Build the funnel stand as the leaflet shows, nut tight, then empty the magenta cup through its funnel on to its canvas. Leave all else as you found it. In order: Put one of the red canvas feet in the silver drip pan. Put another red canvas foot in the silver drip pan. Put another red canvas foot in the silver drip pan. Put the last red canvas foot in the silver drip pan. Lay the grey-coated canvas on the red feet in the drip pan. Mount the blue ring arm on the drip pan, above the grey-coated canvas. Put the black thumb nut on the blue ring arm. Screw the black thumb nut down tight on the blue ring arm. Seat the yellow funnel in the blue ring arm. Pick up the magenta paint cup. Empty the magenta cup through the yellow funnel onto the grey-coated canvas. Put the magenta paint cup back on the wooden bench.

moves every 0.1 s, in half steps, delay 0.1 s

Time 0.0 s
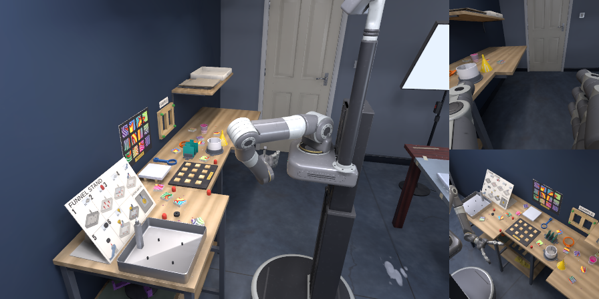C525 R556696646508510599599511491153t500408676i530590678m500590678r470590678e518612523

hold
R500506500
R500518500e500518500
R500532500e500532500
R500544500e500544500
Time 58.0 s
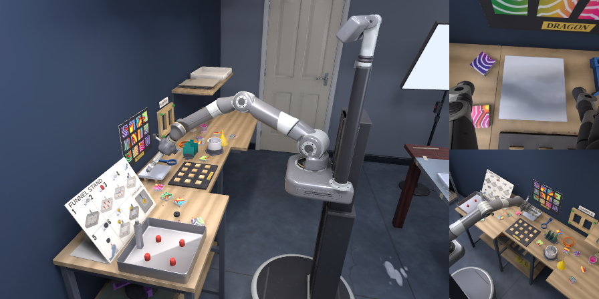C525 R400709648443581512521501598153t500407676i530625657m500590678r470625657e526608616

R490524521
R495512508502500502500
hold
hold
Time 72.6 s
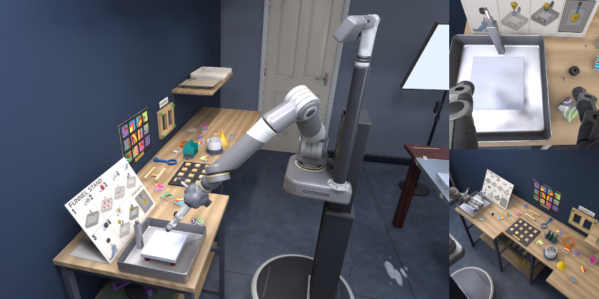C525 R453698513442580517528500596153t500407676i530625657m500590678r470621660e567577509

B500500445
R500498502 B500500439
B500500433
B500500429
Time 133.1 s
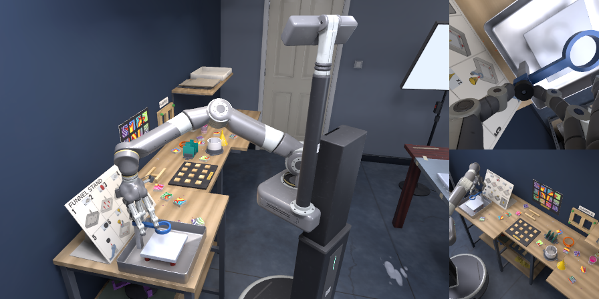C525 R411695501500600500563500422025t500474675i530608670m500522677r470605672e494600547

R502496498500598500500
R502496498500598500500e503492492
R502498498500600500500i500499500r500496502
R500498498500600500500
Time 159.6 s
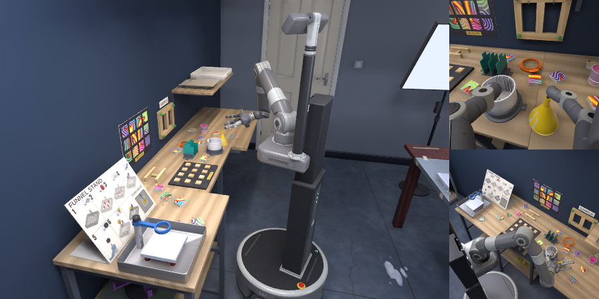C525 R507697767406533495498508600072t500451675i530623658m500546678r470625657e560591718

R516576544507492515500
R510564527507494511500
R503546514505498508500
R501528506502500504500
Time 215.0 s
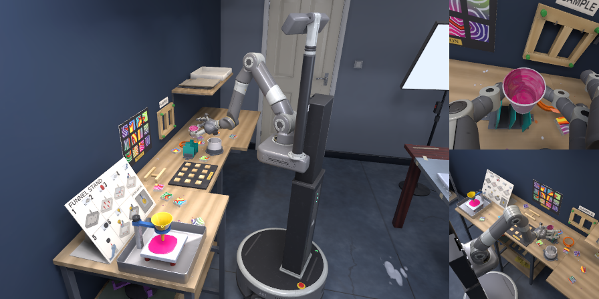C525 R452690728415537538533479592049t500462676i530595676m500535678r470600675e541571688

R513512624492522501500
R513512626492524501500e498522528
R511512625492524501500
R509512623492524499500
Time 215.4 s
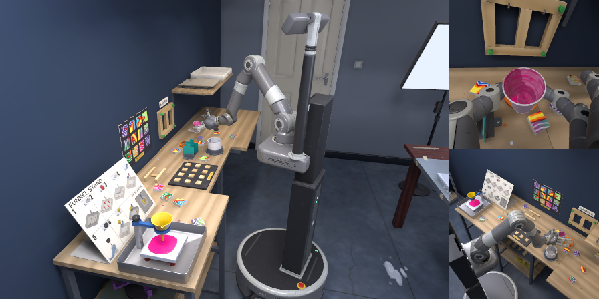C525 R455693756422539550548486586049t500462676i530595676m500535678r470600675e543576696

R511512625492524499500
R513512626494524501500
R513514626494524501500
R509518623492524499500
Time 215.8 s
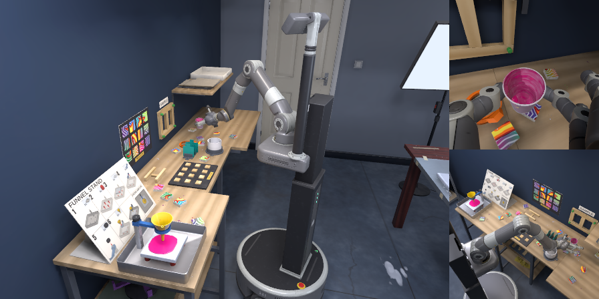C525 R457696785432542560563491577049t500462676i530595676m500535678r470600675e543584703

R509520621492524499500e480552526
R510530619492524501500e475562528
R508542613492524501500
R507556601492524501500
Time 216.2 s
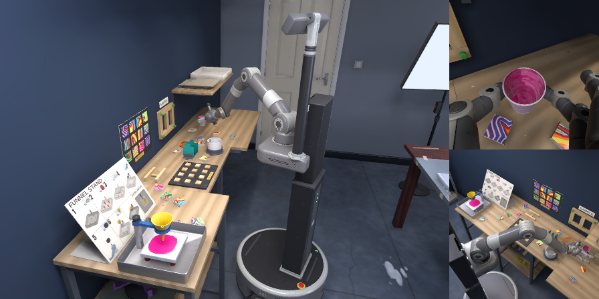C525 R460702813443546568576496565049t500462676i530595676m500535678r470600675e540596711

R505568583494522499500
R501572556496518500500
R499570534496514502500
R499556516498508500500
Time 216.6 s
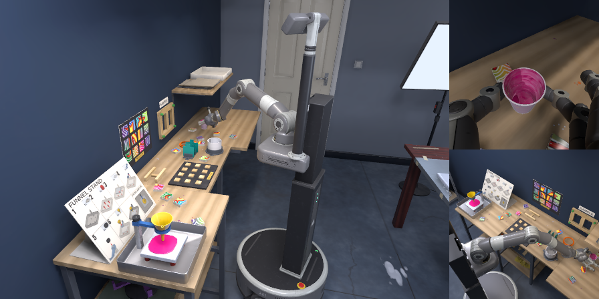C525 R461717830454550573584500553049t500462676i530595676m500535678r470600675e533615716

R498540504
R496524498500502500500
R498514498
R500508498
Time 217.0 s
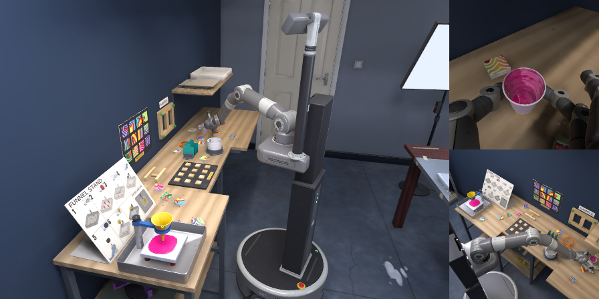C525 R461725831456550574586500551049t500462676i530595676m500535678r470600675e530624717

hold
hold
hold
hold
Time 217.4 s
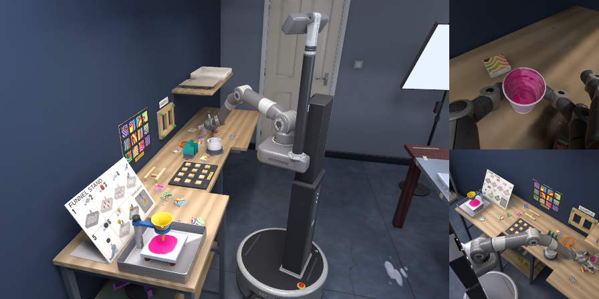C525 R461726831456550574586500551049t500462676i530595676m500535678r470600675e530625717

R498500500
hold
hold
hold
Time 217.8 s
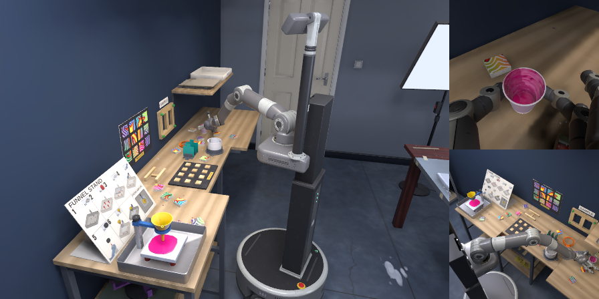C525 R461726831456550574586500551049t500462676i530595676m500535678r470600675e530625717

Rt500504499m500494499
Rt500501500m500499500
Rt500499500m500501500
Rt500497500m500502500
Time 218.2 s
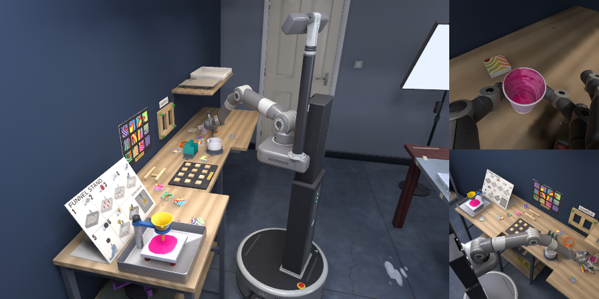C525 R461726831456550574586500551051t500462676i530595676m500536679r470600675e530625717

Rt500496500m500503500
Rt500494500i500505497m500506500r500505497
Rt500486500i500515492m500514500r500514491
Rt500484500i500517490m500517500r500515491
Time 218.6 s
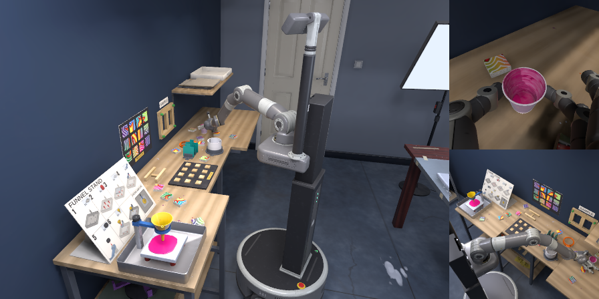C525 R461726831456550574586500551061t500457676i530598674m500540679r470602673e530625717

Ri500520487r500515490
Ri500515489r500512490
Ri500511492
Rr500505496
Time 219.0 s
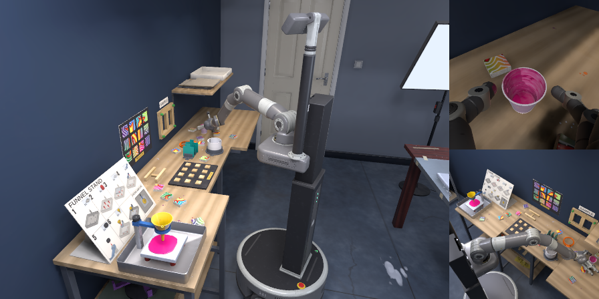C525 R461726831456550574586500551089t500443676i530620660m500555679r470619662e530625717

Ri500503498r500503497
hold
R500498498r500505496
Rr500503497
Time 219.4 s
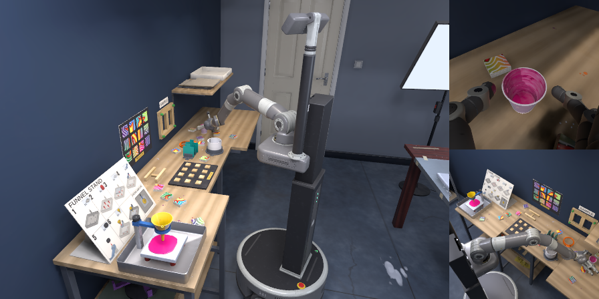C525 R461726831456550574586500551090t500442676i530624657m500556679r470617663e530625717

hold
R502500498r500505496
R505496494r500504497
R507490489
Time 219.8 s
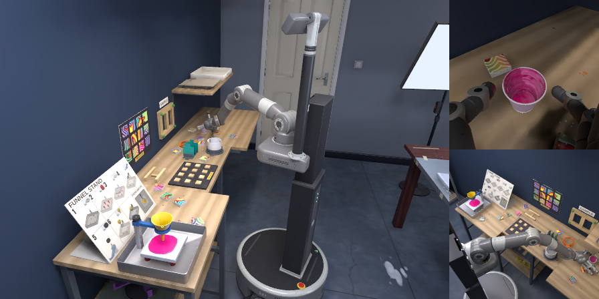C525 R461726830456550574586500551090t500442676i530624658m500556679r470618663e530624717

R512484481r500505496
R517476471r500504496
R521466462498500498500e504438480
R526456452494500495500r500504497e506424472
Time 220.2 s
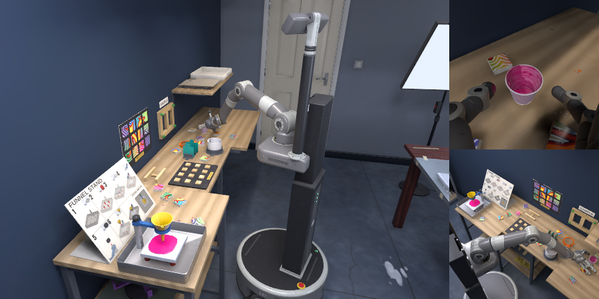C525 R464721825456550574586500551090t500442676i530624658m500556679r470622660e531617716

R531448446490500495500e513414469
R535442439487500493500r500503497
R538436435485500491500
R538434433483500490500
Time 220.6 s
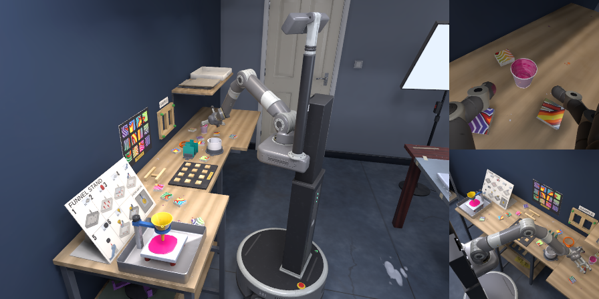C525 R472709812458558570586500551090t500442676i530624658m500556679r470625657e534598709

R536436435483500490500
R533442443485500491500
R526454454487500493500
R517468467491500493500
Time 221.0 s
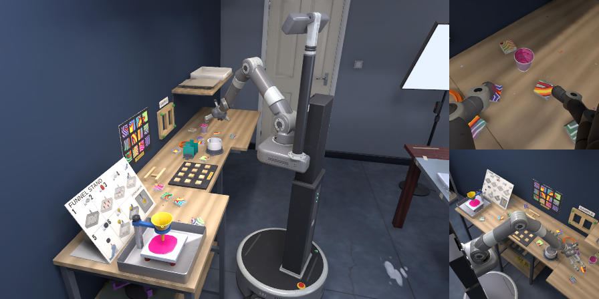C525 R480696799462567564586500551090t500442676i530624658m500556679r470625657e540580698

R510482481492500495500
R503494492
R502498500
hold
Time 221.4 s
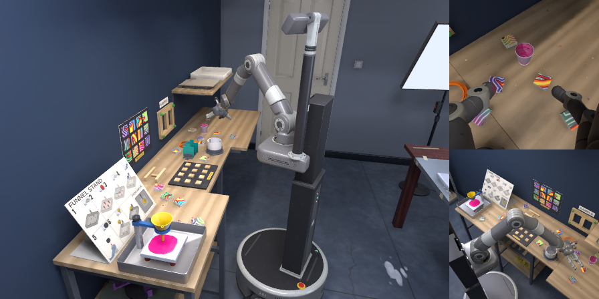C525 R482693795464571561586500551090t500442676i530624658m500556679r470625657e543574693

hold
hold
hold
hold
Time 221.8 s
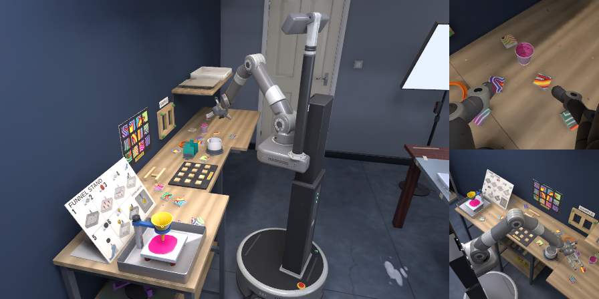C525 R482693795464571561586500551090t500442676i530624658m500556679r470625657e543574693

hold
hold
hold
hold
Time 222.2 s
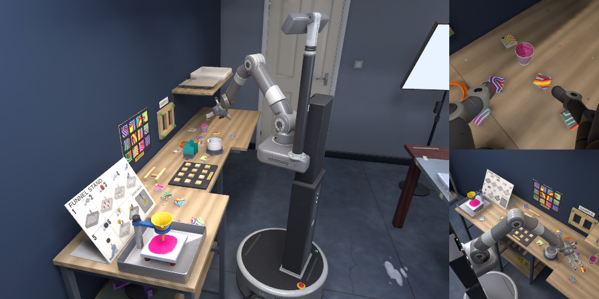C525 R482693795464571561586500551090t500442676i530624658m500556679r470625657e543574693

hold
hold
hold
hold
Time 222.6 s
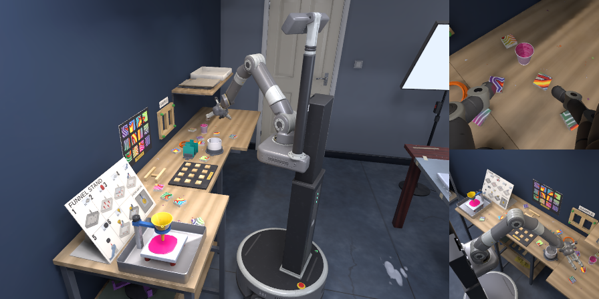C525 R482693795464571561586500551090t500442676i530624658m500556679r470625657e543574693

hold
hold
hold
hold
